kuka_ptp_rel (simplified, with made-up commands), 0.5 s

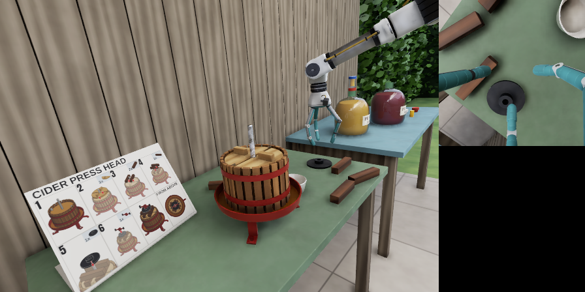R joints 51 79 -73 77 89 -69 5, 423 -683 156, -4 2 -100, 99 -12 -4, 70, tips 0 -41 200, 36 21 200, -36 20 200. Torso joints 479. Base. Camera 314 338 493, 49 -82 -30, -87 -47 -14

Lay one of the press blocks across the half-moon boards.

PTP_REL {A1 -6.71, A2 -1.75, A3 -0.61, A4 -12.50, A5 6.14, A6 7.74, A7 -3.12}
GRIP(70.0)
